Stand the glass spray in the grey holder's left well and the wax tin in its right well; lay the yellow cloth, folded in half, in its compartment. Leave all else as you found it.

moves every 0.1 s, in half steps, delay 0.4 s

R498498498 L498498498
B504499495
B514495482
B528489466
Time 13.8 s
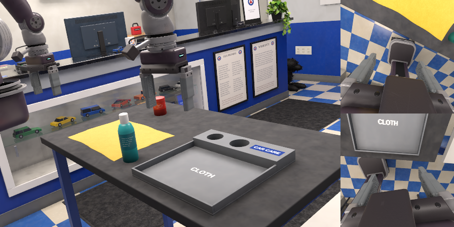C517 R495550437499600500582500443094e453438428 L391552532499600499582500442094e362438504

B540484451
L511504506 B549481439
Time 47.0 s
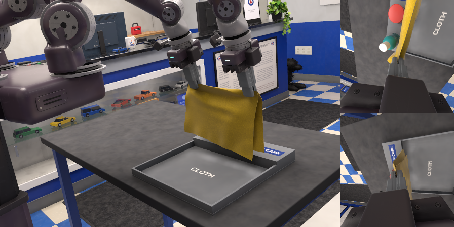C517 R546555463519597516426525437002e494443451 L514555501519597517426526438002e441466497

hold
hold
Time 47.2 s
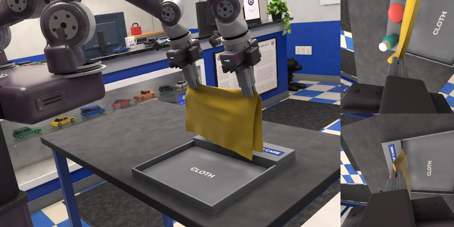C517 R546555463519597516426525437002e494443451 L513555501519597517426526438002e441466497

hold
R491514497500502500500 L493514497498500502500
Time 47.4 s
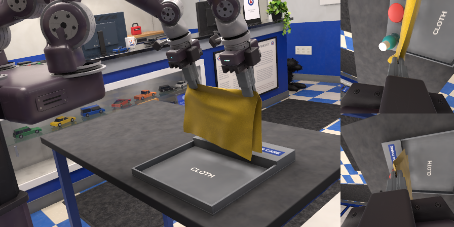C517 R546555463519597516426525437002e494443451 L514555501519597517426526438002e441466497

R489532494498502502500 L489530494496502503500
R484546488496502503500 L482546489497502505500
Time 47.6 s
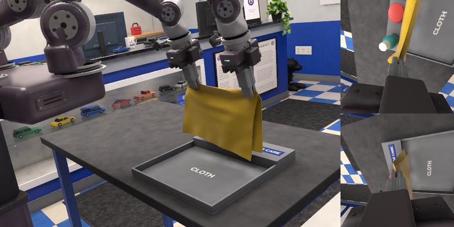C517 R546555463519597516426525437002e494443451 L514555501519597517426526438002e441466497

R477552483495500505500 L477552481495500507500
R466556475491500509500 L467558473491500509500
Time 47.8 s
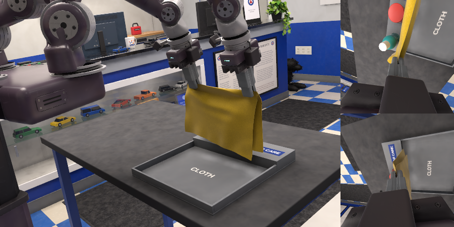C517 R546556463519597516426525438002e494443451 L513556501518597517426525437002e442467497

R458558466488500514500 L458558466490500512500
R454558463488502514500 L454558463488500514500
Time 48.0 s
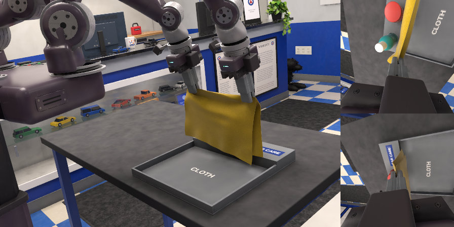C517 R544562462517597515425523438002e497446451 L512561500517597515425523438002e442469497

R452558463488502514500 L452558463486500514500
R450556463488500514500 L452556461486500514500
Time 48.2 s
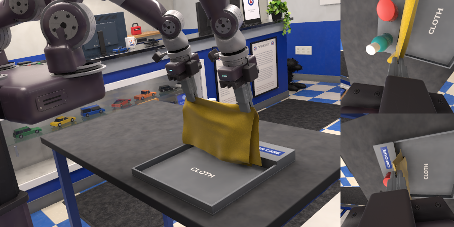C517 R541568459514598512425518437002e499450451 L509567497513598513425518437002e443472496

R452556461488500512500 L452556461488500514500
R449556459491500507500 L450556461
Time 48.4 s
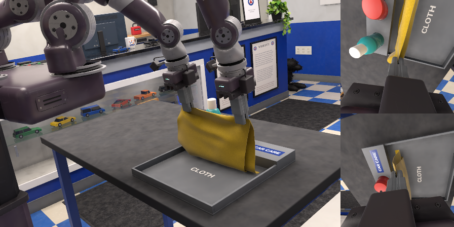C517 R536576454507600507423510437002e503453450 L503576492507599507424510436002e444475495

R449554459 L449556459496502503500
R449552459 L449552459
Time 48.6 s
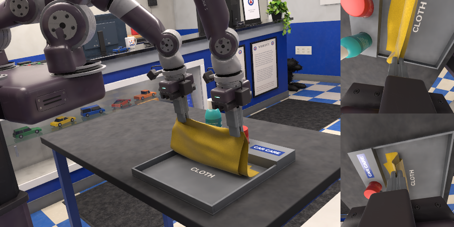C517 R531582450502600503423503436002e506457449 L498582488502600503424503436002e445478494

R452550461e497548464 L450552461e498514484
R458542466e479544471 L456544466e502516473
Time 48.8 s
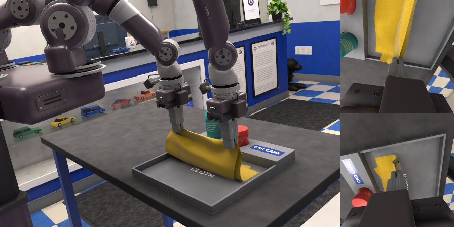C517 R526589446500600500423500436002e509462447 L493588484499600501424500436002e445481492

R466532473e470536476 L463534471e502508486
R472522478 L470524476
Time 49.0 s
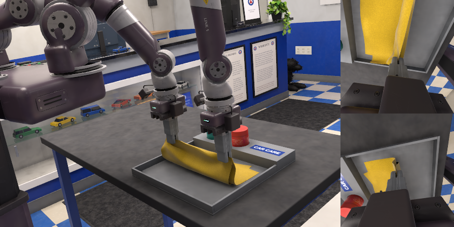C517 R522593443500600500423500436002e510466443 L489592481499600501423500436002e444482489

R477516483 L477518483
R486508490 L486510490
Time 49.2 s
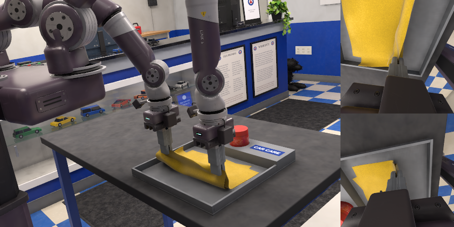C517 R516599438500600500423500436002e508471440 L484599476499600501423500436002e444484486

R495502497
hold
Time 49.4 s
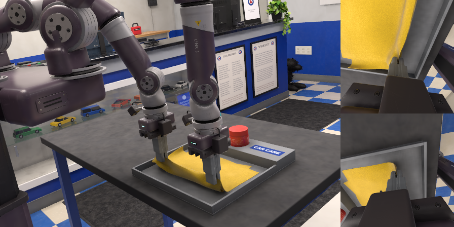C517 R514601436500600500423500436002e506474438 L481601475499600501423500436002e444485484

hold
hold
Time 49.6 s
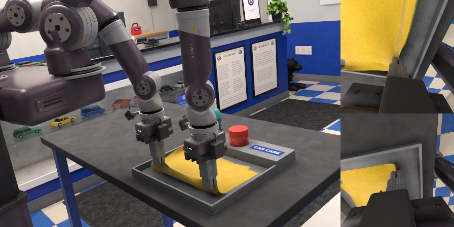C517 R513602435500600500423500436002e504475437 L480602473499600501423500436002e444486483

hold
L500498500
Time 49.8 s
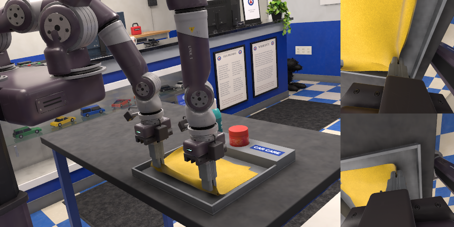C517 R513603435500600500423500436002e503476437 L480602473499600500423500436002e444486483

R500498500
hold
hold
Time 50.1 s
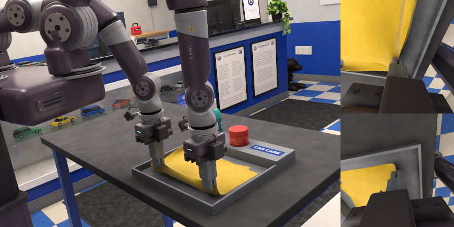C517 R513603435500600500423500436002e503476437 L480602473499600500423500436002e444486483

hold
R498498500500500500518 L498498500500500500518
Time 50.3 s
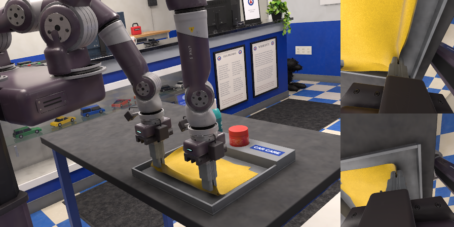C517 R513603435500600500423500436002e503476437 L480602473499600500423500436002e444486483

R498496500 L498496500
R496496499 L496496499
R493492497 L493492497
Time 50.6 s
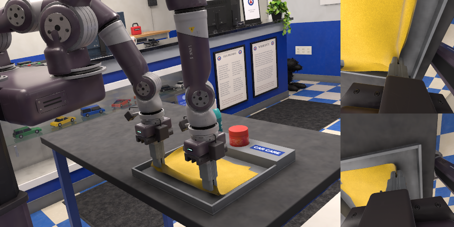C517 R513603435500600500423500436002e503476437 L480602473499600500423500436002e444486483

R491476493 L491480495
R493458491500498500518 L489466496500498500512
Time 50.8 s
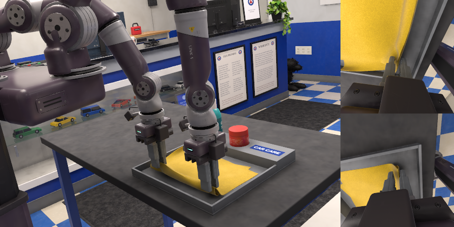C517 R513602435500600500423500436020e503476437 L480602473499600500423500436020e444486483

R511444492500490500500 L487454508500494500500
R533434493500482500524 L489446524500490500519
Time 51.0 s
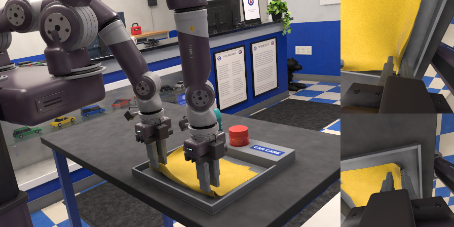C517 R512602435500600500423500436020e503475437 L480601473499600500423500436020e444485483

R556426494500476502500e487446506 L493440548500484500500
R570422495500472502522e481456509 L496436565500478500520
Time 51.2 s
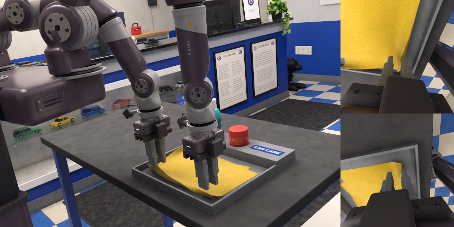C517 R512598434500600500423500436038e502471436 L479598472499600500424500436032e443482483

R574422497500470500500e489460510 L497434573500474502500e496468527
R568428498500472500509 L497436575500474502516e485450549
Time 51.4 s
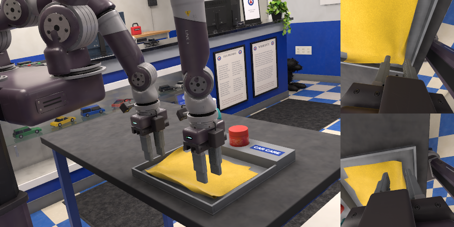C517 R515591433500600500428500431062e501465436 L478592475500600500426500433051e442476484

R554444496500478500500 L495440572500476500500e483450547
R536462497500484500500 L496444563500478500507e484458541
